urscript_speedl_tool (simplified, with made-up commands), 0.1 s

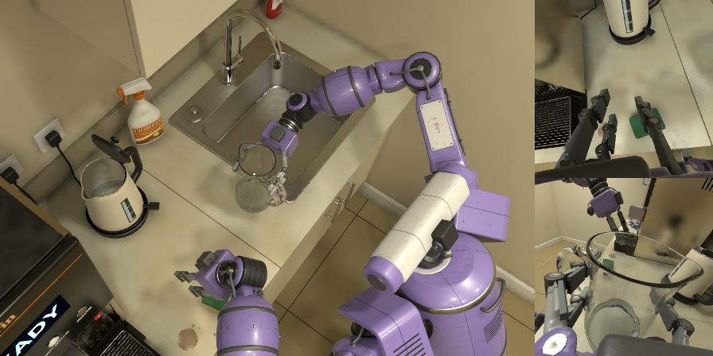R 43 1249 705, -53 27 -80, -84 0 55, 107. L -98 1265 435, -50 82 27, 57 8 82, 42. Camera 2339, 6 87 49, 100 -7 0

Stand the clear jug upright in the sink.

right: speedl(in_tool([0.000, 0.000, 0.000, 0.00, 0.00, 0.00]), a=5)
right: rq_move(112)
left: speedl(in_tool([0.000, 0.000, 0.000, 0.00, 0.00, 0.00]), a=5)
left: rq_move(171)
